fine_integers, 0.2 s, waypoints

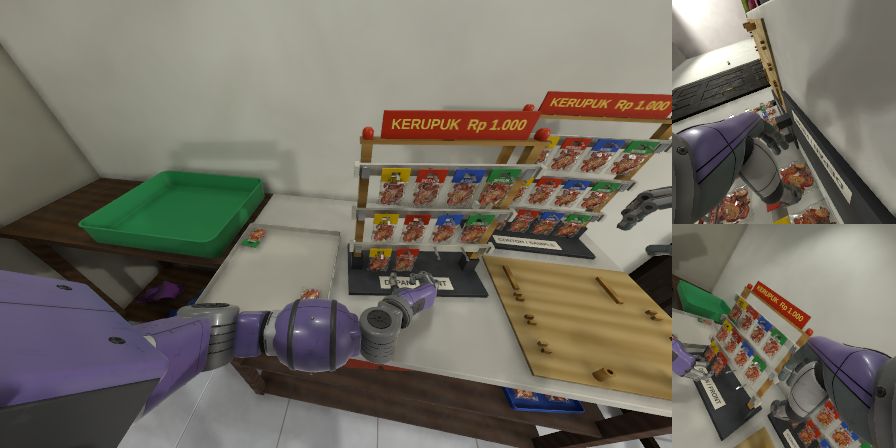R 616 -242 1042, 23 36 -91, 48 77 42, 30, tips 15 24 124, 21 69 125, 3 69 125, -12 70 121. L 573 52 795, 85 43 -30, -44 90 2, 56, tips 15 -11 124, 24 -83 126, 6 -82 125, -10 -40 66. Base. Head 29 40. Camera 175 41 1271, 67 37 -64, 49 -87 0
61558,-24202,104246,8103,28401,6279,3007,1466,2429,12396,2100,6924,12511,346,6948,12527,-1229,6976,12142,57345,5200,79535,-4169,18387,3360,5648,1473,-1113,12422,2354,-8278,12580,623,-8244,12539,-991,-4041,6567,0,0,0,5109,6998

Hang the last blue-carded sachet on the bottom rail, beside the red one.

61564,-24199,104283,8101,28396,6274,3006,1460,2352,12397,2100,6993,12556,348,6963,12533,-1281,6969,12197,54562,5794,79877,-1633,18787,3867,5625,1479,-1140,12423,2351,-8299,12580,618,-8241,12541,-990,-4048,6556,5,-6,0,5123,6989
